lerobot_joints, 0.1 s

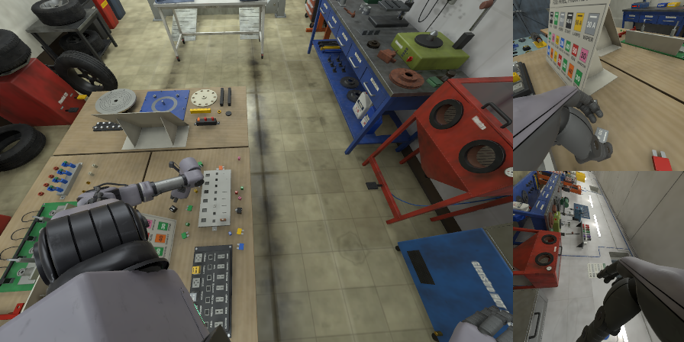R joints -11 52 135 154 46 -163, 509 -376 1269, 72 -62 -30, 67 53 52, 96, tips 15 -12 123, 26 105 124, 5 106 125, -16 106 122, -40 102 103. L joints -30 46 94 43 -98 -132, 99 583 921, -10 47 -88, 82 54 19, 45, tips 15 -18 125, 23 -78 126, 5 -77 125, -11 -40 66, -27 -37 59. Torso joints 667. Base. Camera 201 51 1763, 31 38 -87, 78 -63 0
{"right_j1.pos": -11.4, "right_j2.pos": 51.6, "right_j3.pos": 134.7, "right_j4.pos": 154.3, "right_j5.pos": 46.1, "right_j6.pos": -163.0, "right_grip.pos": 100, "right_thumb_x.pos": 15.0, "right_thumb_y.pos": -12.1, "right_thumb_z.pos": 123.1, "right_index_x.pos": 25.9, "right_index_y.pos": 105.4, "right_index_z.pos": 124.4, "right_middle_x.pos": 5.0, "right_middle_y.pos": 106.4, "right_middle_z.pos": 125.3, "right_ring_x.pos": -16.1, "right_ring_y.pos": 106.2, "right_ring_z.pos": 121.7, "right_little_x.pos": -39.7, "right_little_y.pos": 102.0, "right_little_z.pos": 103.2, "left_j1.pos": -30.4, "left_j2.pos": 45.5, "left_j3.pos": 94.0, "left_j4.pos": 42.9, "left_j5.pos": -97.8, "left_j6.pos": -132.2, "left_grip.pos": 47, "left_thumb_x.pos": 15.2, "left_thumb_y.pos": -17.8, "left_thumb_z.pos": 124.6, "left_index_x.pos": 23.3, "left_index_y.pos": -78.4, "left_index_z.pos": 125.5, "left_middle_x.pos": 5.0, "left_middle_y.pos": -77.2, "left_middle_z.pos": 125.3, "left_ring_x.pos": -11.3, "left_ring_y.pos": -40.4, "left_ring_z.pos": 65.9, "left_little_x.pos": -27.0, "left_little_y.pos": -37.3, "left_little_z.pos": 59.0, "t1.pos": 667.4, "forward.pos": 0.0, "left.pos": 0.0, "turn_left.pos": 0.0}

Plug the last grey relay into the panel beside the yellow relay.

{"right_j1.pos": -11.4, "right_j2.pos": 51.6, "right_j3.pos": 134.7, "right_j4.pos": 154.2, "right_j5.pos": 46.2, "right_j6.pos": -163.0, "right_grip.pos": 100, "right_thumb_x.pos": 15.0, "right_thumb_y.pos": -12.0, "right_thumb_z.pos": 123.1, "right_index_x.pos": 25.9, "right_index_y.pos": 105.4, "right_index_z.pos": 124.4, "right_middle_x.pos": 5.0, "right_middle_y.pos": 106.3, "right_middle_z.pos": 125.3, "right_ring_x.pos": -16.1, "right_ring_y.pos": 106.2, "right_ring_z.pos": 121.8, "right_little_x.pos": -39.7, "right_little_y.pos": 102.0, "right_little_z.pos": 103.2, "left_j1.pos": -31.2, "left_j2.pos": 51.3, "left_j3.pos": 91.6, "left_j4.pos": 57.1, "left_j5.pos": -92.5, "left_j6.pos": -129.4, "left_grip.pos": 46, "left_thumb_x.pos": 15.2, "left_thumb_y.pos": -16.8, "left_thumb_z.pos": 124.6, "left_index_x.pos": 23.3, "left_index_y.pos": -77.4, "left_index_z.pos": 125.5, "left_middle_x.pos": 5.0, "left_middle_y.pos": -76.2, "left_middle_z.pos": 125.3, "left_ring_x.pos": -11.5, "left_ring_y.pos": -40.5, "left_ring_z.pos": 65.8, "left_little_x.pos": -27.4, "left_little_y.pos": -37.1, "left_little_z.pos": 58.4, "t1.pos": 667.4, "forward.pos": -0.1, "left.pos": -0.1, "turn_left.pos": 0.0}
